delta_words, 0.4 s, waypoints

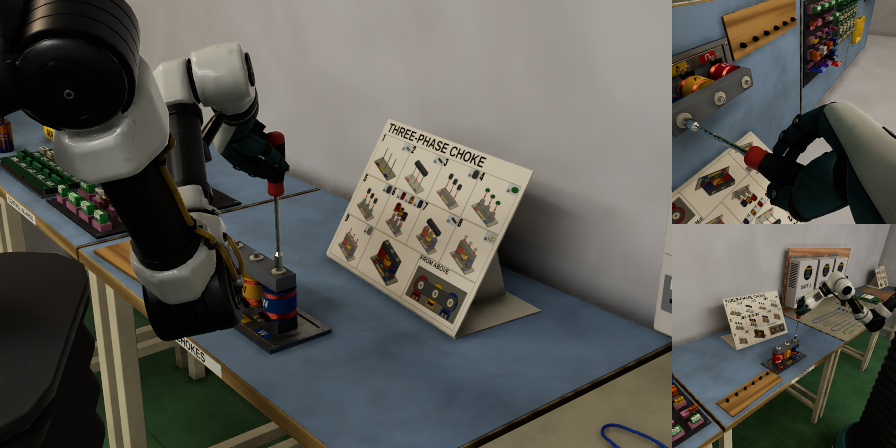R -99 388 1268, 63 67 39, -68 25 68, 24, tips 12 29 124, 23 69 124, 7 69 124, -10 43 56, -22 42 51. Base. Camera 663, 0 35 94, 100 1 0

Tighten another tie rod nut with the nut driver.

R left 2 away 1 tipaway 1 cw 11 close 15t510528489i498491498m499486495r500500500l501499501 B500500500
